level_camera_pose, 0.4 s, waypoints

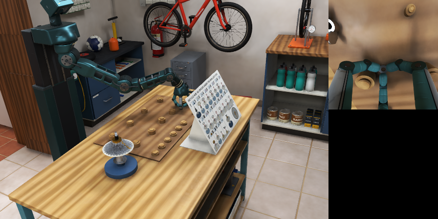R 53 842 1700, 0 100 0, -93 0 -37, 17, tips 0 -17 136, 15 8 136, -15 8 136. Base. Camera 849, -3 45 89, 100 7 0
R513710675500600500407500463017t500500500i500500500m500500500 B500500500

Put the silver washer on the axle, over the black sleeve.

R513707675500600500407500464002t500501499i496498497m505497497
